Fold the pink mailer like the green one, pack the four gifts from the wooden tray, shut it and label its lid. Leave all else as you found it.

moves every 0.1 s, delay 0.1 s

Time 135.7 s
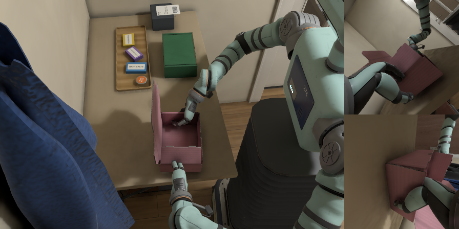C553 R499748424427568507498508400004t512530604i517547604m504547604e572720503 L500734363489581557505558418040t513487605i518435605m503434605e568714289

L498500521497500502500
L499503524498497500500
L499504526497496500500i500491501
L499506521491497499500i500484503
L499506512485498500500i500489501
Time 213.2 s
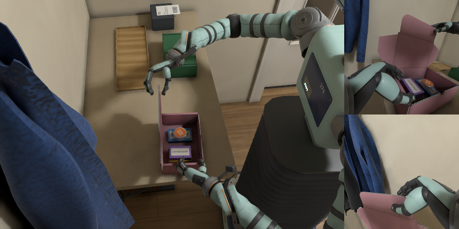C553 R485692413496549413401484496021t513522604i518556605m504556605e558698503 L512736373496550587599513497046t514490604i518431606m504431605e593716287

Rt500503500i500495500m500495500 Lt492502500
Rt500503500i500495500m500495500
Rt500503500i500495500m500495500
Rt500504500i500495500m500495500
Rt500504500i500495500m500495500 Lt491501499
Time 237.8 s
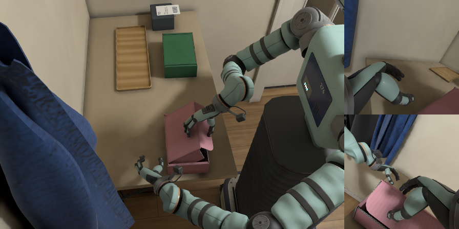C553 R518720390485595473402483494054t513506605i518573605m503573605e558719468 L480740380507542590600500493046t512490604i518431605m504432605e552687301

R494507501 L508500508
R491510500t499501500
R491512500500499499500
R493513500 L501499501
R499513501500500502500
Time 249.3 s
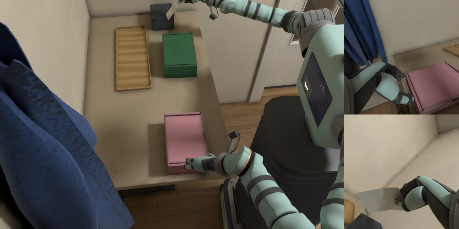C553 R508707555418553522448415512000t514535603i520542604m504544604e626708522 L517718366496582557598492519046t513490605i518431605m504432605e568654280

R502501447501485503500
R502501448501485503500
R501501447502485503500
R501501447502486502500
R501501448501486502500
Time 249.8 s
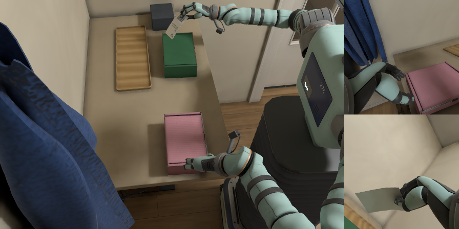C553 R508708526413549501451413496000t514535603i520542604m504544604e630707522 L517718366496582557598492519046t513490605i518431605m504432605e568654280

R501501448501485503500
R501500448501485503500
R501500448502485503500t502513494i497489495m500493496
R500501448502485503500
R500501448501485502500
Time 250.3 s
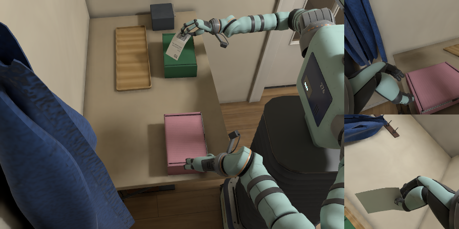C553 R508709497413545480459411482000t514535603i520542604m504544604e626707524 L517718366496582557598492519046t513490605i518431605m504432605e568654280

R501500447501485502500
R501500448502486503500
R501501448502486503500
R501501448501485502500
R500500448501485502500
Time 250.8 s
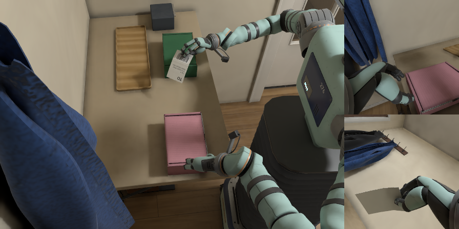C553 R508710468419541459469410470000t514535603i519542604m503543604e615708523 L517718365496582557598492519046t513490605i518431605m504432605e568654280

R500500448502485503500
R500501448502485503500
R500501448502485502500
R501500448502486502500
R501500449502486502500
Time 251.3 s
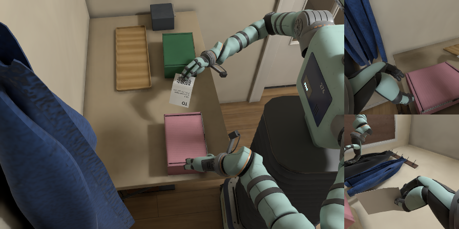C553 R508710439431539440483410461000t514535603i519542604m503543604e597710520 L517718365496582557598492519046t513490605i518431605m504432605e568654280

R500501448502485503500
R500501448502485503500
R500500448502486502500
R500500448502486502500
R500500460502489502500
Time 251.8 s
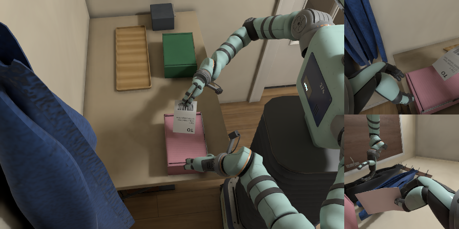C553 R509711410446538425498410456000t514535603i519542604m503543604e574710509 L517718365496582557598492519046t513490605i518431605m504432605e568654280

R501500481501494501500
hold
hold
hold
R500499500t503514494i497488494m501493496
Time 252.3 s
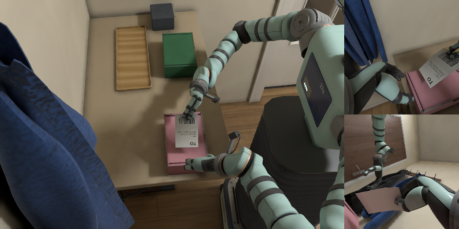C553 R509711402452538421503411455000t514535603i519542604m503543604e570709506 L517718365496582557598492519046t513490605i518431605m504432605e568654280

R500500500 L501500502
R499506500499498500500e496497498 L500504512
R498513500497497499500e495498495 L498508523500501500500
R498516501496497499500e495502493 L497509529
R498516502496497499500e496504493 L498509530500501501500
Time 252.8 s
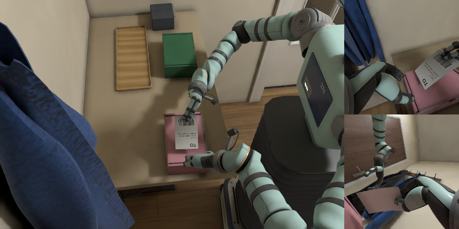C553 R508715402455536419504410458000t514535603i519542604m505543604e568709505 L517721372496582557598491518046t513490605i518431605m504432605e560659286

R499514503e498504495 L499510529
R501512505500499500500e501502498 L499510528
R501511507 L499513526
R501509507 L500514523
R501505505 L501509513
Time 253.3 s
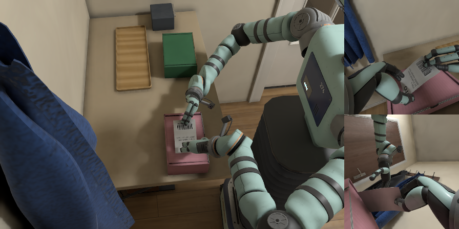C553 R507723404457534416504408460000t514535603i519542604m505543604e569710504 L515728387496582557598492518046t513490605i518431605m504432605e550668298

L501502504
R501499499
hold
Rt503510496i498491496m500495497 L501499499
R501497499t501503499i499497499m500498499 L501504500500501500500
